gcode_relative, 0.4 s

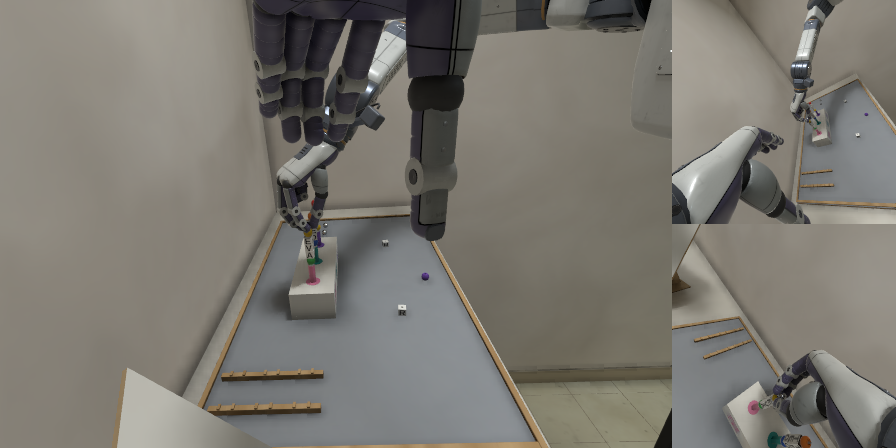R 560 -186 186, -1 0 -100, 91 40 -1, 3, tips 14 38 125, 24 53 125, 6 58 126, -10 40 61, -21 40 54. L 478 151 363, 11 -23 -97, -40 88 -26, 96, tips 15 12 123, 21 -106 124, 4 -106 125, -13 -107 122, -28 -104 102. Base. Camera 493 349 408, 3 -92 -39, -100 -1 -7

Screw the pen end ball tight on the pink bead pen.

T1 G91 G1 X0.3 Y0.0 Z0.2 A-0.3 B-0.3 C-20.2 S0.0
T1 M100 (thumb) 0.3 4.0 -0.8
T1 M100 (index) -0.1 0.2 0.3
T1 M100 (middle) -0.5 -1.2 -0.6
T1 M100 (ring) 0.1 0.9 -1.3
T1 M100 (little) -0.3 0.8 -1.0
